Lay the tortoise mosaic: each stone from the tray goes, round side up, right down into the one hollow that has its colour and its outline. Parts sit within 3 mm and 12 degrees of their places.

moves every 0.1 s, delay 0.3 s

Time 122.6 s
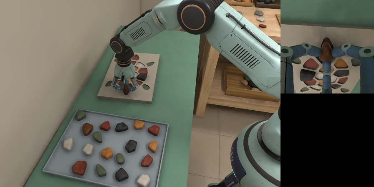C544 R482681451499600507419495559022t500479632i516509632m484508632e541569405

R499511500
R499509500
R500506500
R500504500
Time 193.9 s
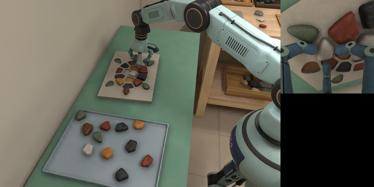C544 R498683502493600498409493458038t500471633i523512632m477512632e554588441

R483488455501488499500
R479492444501485499500
R477495439501483499500
R477498438501483499500
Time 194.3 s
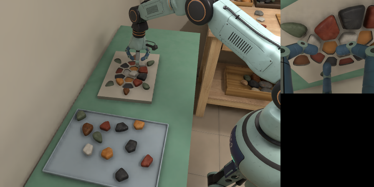C544 R494676492493600498413493451038t500472632i523513632m476513632e553579436

R476500438501483499500
R476500438500483499500
R477500438500483499500
R477500439501484500500
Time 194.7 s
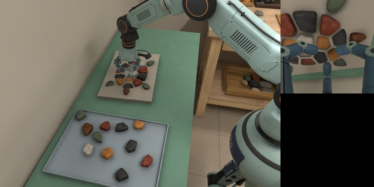C544 R485674470495600499426495433038t500472632i523513632m476514632e547568423

R477500438501483500500
R477500438500483499500
R476499438500483499500
R476500438500483499500
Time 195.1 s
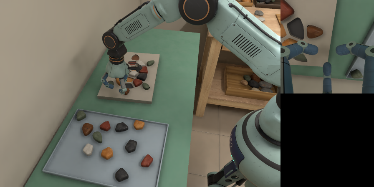C544 R473674440496600500447498415038t500472632i523513632m476514632e542564409

R477500438500484499500
R477501438500484499500
R476504438500483499500
R477507440500483500500
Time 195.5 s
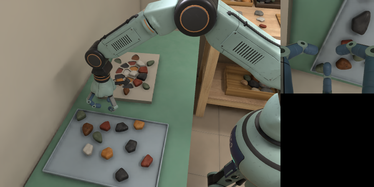C544 R462674413498600500471499404038t500472632i523513632m476514632e536565395

R480512446500486500500
R483514455500488500500
R489512471499492500500
R494509486499496500500
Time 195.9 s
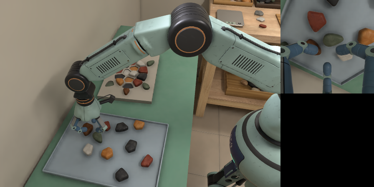C544 R452676386499600500495500400038t500472632i523513632m476514632e530571382

R498505496
hold
hold
R503501498t500496500i504503500m496502500
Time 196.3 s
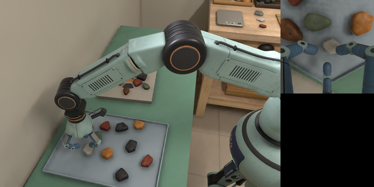C544 R448681375500600500505500400038t500472632i523513632m476514632e526578375

R505504497500499500500
R504510498
R501514499m498501500
R500513500
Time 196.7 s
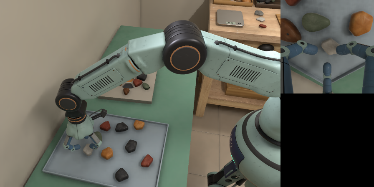C544 R448682375500600500505500400042t500470633i525514632m475514632e526578375

R499508500
hold
R500501500
hold
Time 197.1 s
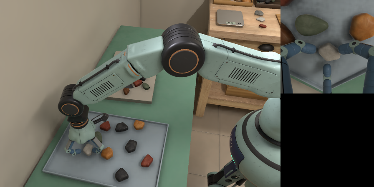C544 R449687374500600500506500400047t500468632i527516632m472516633e525580374

hold
Rt500504500i496498500m504498500
hold
Ri496498500m504498500
Rt500506500i496498500m504498500
Ri496497500m504498500
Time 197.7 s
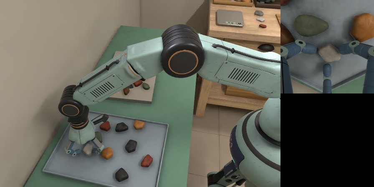C544 R449687374500600500506500400044t500470633i526515632m474515633e525581374

Rt500505500m504498500
Rt500498500i499499500m504497500
Rt500500499i497499499m502499499
Rt500502498i495497497m504497497
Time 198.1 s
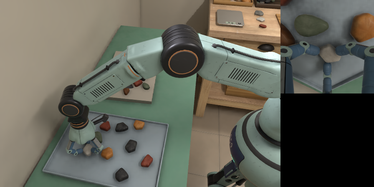C544 R449687374500600500506500400034t500476633i522513633m478513633e525581374

Rm504498497
Rt500502499
hold
hold
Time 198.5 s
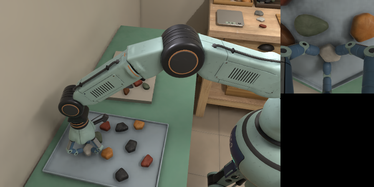C544 R449687374500600500506500400034t500475632i522512633m479512633e525581374

R500499500
R500498500
R500494500
R500490500
R500486500
R500483501
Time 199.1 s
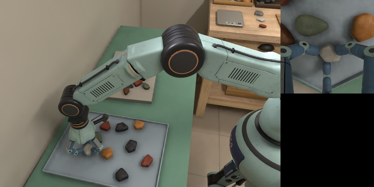C544 R449687374500600500506500400034t500475632i522512633m479512632e525581374

R501484503
R502487505
R501492504
hold
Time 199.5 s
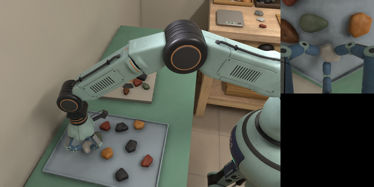C544 R449681374500600500506500400034t500475632i522512633m479512632e526577374

hold
hold
R501493503500503500500
R503487509500508500500
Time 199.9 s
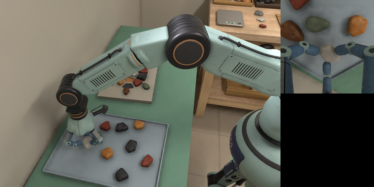C544 R449677376500600500506500400034t500475632i522512633m479512632e527575375

R507488522500519500500
R510493536501530500500
R513497549501540500500
R515499556500547500500t500503498m505498498
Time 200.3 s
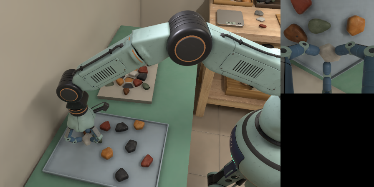C544 R450674379499600500497500400034t500475632i522512633m479512632e528573376

R516500559500550500500t500504498i494497497
R516500559500550500500m506498497
R516500559500550500500
R516500559501550500500
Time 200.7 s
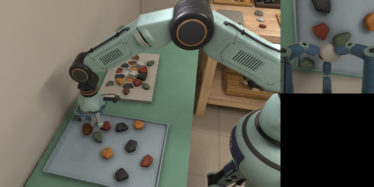C544 R456673400500600500439500421034t500475632i522512633m479512632e532568386

R517500559501551500500i493496496
R516500559501550500500
R516500559501550500500
R516500559500550500500
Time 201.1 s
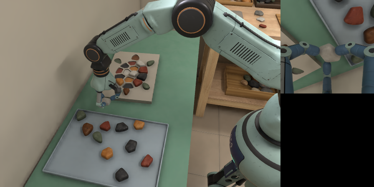C544 R464673426500600500401500484033t500475632i522512633m479512632e535567398

R516499558500550500500
R516500559501550500500
R516501559501550501500
R516503557501549501500
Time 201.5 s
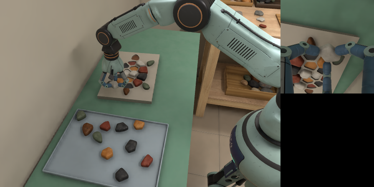C544 R471673451500600500417500556033t500475632i522512633m479512632e539570411

R514507551501544500500
R512510543501537500500
R507510528501524500500
R503508514501512500500
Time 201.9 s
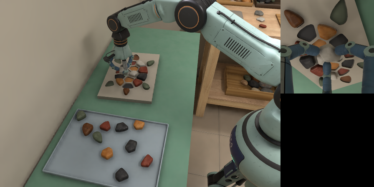C544 R478674473500600500468500595033t500475632i522512633m479512632e543578424

R501505504
R500502500500501501500
R500500500
hold
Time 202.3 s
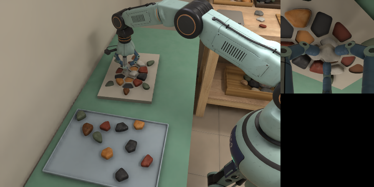C544 R482678487500600501508499600033t500475632i522512633m479512632e544588431

hold
hold
R499509500501499499500
R499518500
R499518499500499500500
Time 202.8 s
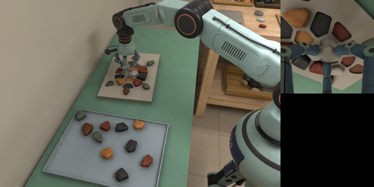C544 R482678487499600501508499600033t500475632i522512633m479512632e544588432

R500511500t500502498i495499497m504499498
R500506500
R500504500i495499498
Rt500502499
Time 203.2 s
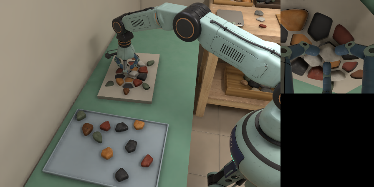C544 R481684487500600501507499600033t500475632i522512633m479512632e543592432

Rm504498498
hold
hold
R500501500t500501500i498499499m502499499
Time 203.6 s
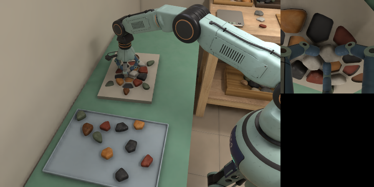C544 R482686487500600501507499600034t500476631i522513632m478512632e543593432

Rt500501500i501500500m501500500
R500500500t500498500i502501500m498501500
R500499500t500495500i504503500m496503500
R500497500t500493500i505503500m493504500
R500494500m495503500
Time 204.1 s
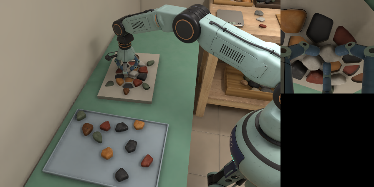C544 R482686487500600501507499600034t500475632i522512632m478512632e543593432

R500487498t500497501
R500482494500501500500i502501500
R500480483500505500500
R500482469500508500500
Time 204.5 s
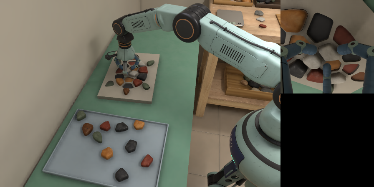C544 R482684487500600501507499600045t500469632i526515633m473515632e543592432

R499486454500512500500
R498489443499515500500
R499492438499516499500
R499495436499516499500
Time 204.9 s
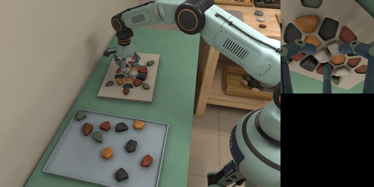C544 R481677480500600502513499599048t500468633i528516633m472516632e544580427

R499498436500516500500
R499499436500516500500
R499500436499516500500
R499501437499516500500
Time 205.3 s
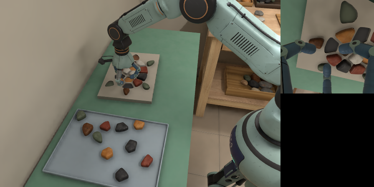C544 R480673453500600501536499593048t500468633i528516633m472516632e544565413

R498504436499517500500
R499508437499516500500
R499512445499514500500
R499513456499512500500
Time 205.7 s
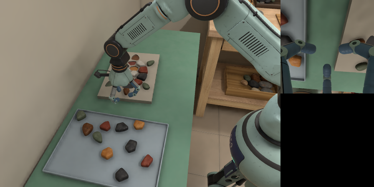C544 R479673426500600501557499582048t500468633i528516633m472516632e543556399

R499512472499508500500
R500509486
R500504495500501500500
R500501499
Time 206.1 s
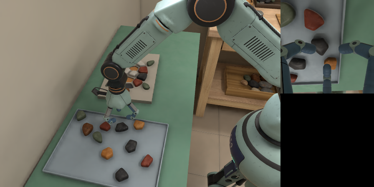C544 R478677404500600501572500569048t500468633i528516633m472516632e541555388

hold
hold
R501510500t500496504i503502504m497502504
R502519500m497502505
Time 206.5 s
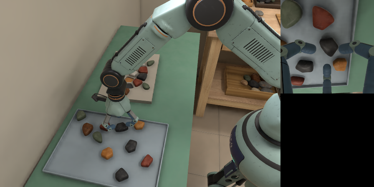C544 R478680398500600501576500565048t500468633i528516633m472516632e540556386

R501518500t500497503
R500512500
R500506500i500500501
hold
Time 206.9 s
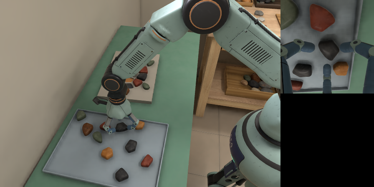C544 R479685398500600501576500565055t500465636i531518636m469517636e538558387

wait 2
Rt500502498i496497495m504498495
Rt500505496
Ri496497496m504498496
Ri496498499m504498499
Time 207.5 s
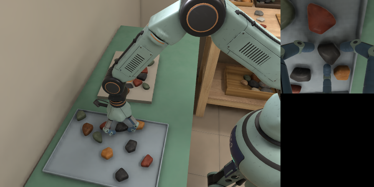C544 R479687398500600501576500565056t500464637i531518637m469518637e537560387

Ri496498500m505497500
Rt500501500i496498500
Rt500499502i499500500m501500500
Rt500500501i496498498m504498497
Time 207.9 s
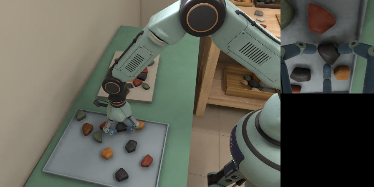C544 R479687398500600501576500565045t500469633i526515632m474515633e537560387

Rt500503500i492496496m508496495
Rt500507497i488494493m512493493
Rt500507497
Rm513495493
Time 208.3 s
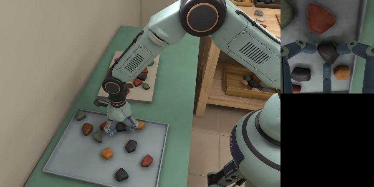C544 R479687398500600501576500565043t500469634i525514633m475514633e537560387

Ri488494494
Rm513498494
hold
R500499500
R500498500i488493493
R500494500
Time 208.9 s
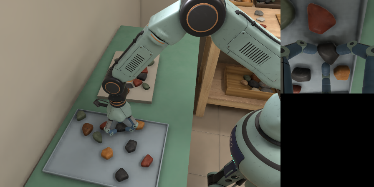C544 R479687398500600501576500565041t500470633i525514632m475511632e537560387

R500490500
R500486500
R500483501m513498494
R500484503
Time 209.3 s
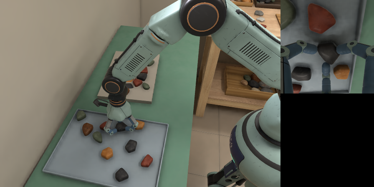C544 R479686398500600501576500565041t500470634i525513633m475511632e537559387

R500487505
R501492504
hold
hold
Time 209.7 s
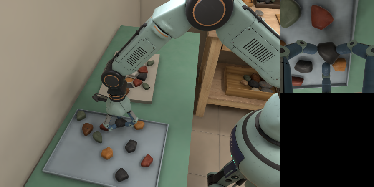C544 R479680399500600501576500565041t500470634i525513633m476511632e540556387

hold
R500493505500501500500m513499494
R501487513500502500500
R502488530500505500500
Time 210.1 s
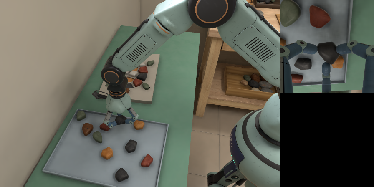C544 R479678400500600501576500565041t500470634i525513633m476511632e541554387

R503494546500509500500
R504498560500511500500
R505500569500512500500
R505501572500513500500
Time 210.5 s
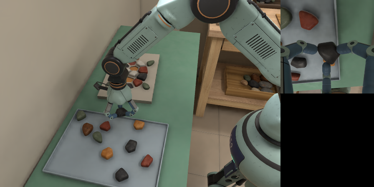C544 R480673409500600500579500561041t500471633i526513633m476512632e543553390

R506502570500513500500
R505506564501512500500
R504510555501510501500
R502510536501506501500
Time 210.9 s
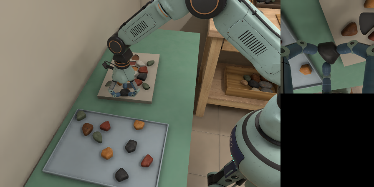C544 R482674438500600500589500545041t500471633i526513633m476512632e544557404

R501508518501503500500m512500495
R500505506
R500502501
hold
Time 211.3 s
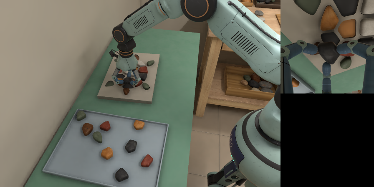C544 R484677458499600500594501534041t500471633i526513633m476512632e545566417

hold
R498509500500501500500
R496518501500502500500
R497518501
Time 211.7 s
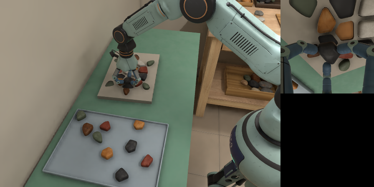C544 R484678459499600500594500533041t500471633i526514633m477512632e544567418

R499511500
R500506500
R500504500
hold
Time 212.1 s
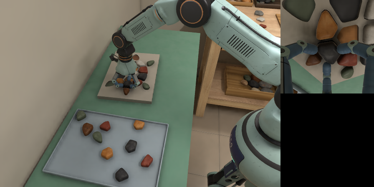C544 R483685460500600500595500532041t500471633i526514633m477513632e543571419

hold
R500502500t500502499i493496496m506500498
Rt500499500i499500500m501500500
Rt500498500i502501500m498501500
R500500500t500496500i503502502m497502500
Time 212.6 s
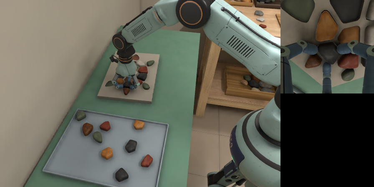C544 R483686459500600501595500532041t500471633i526514633m477512632e542572419

R500498500m497502500
R500494499
R499487499500499500500i500500499m498502500
R497481497500496501500t500500499
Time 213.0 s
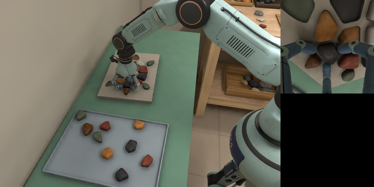C544 R483686459500600500595500532045t500468633i528515633m475513632e542572419

R490479491500487501500t500501499i499501498
R484482484501477500500i499501499
R476486477502465500500
R469489472502457501500
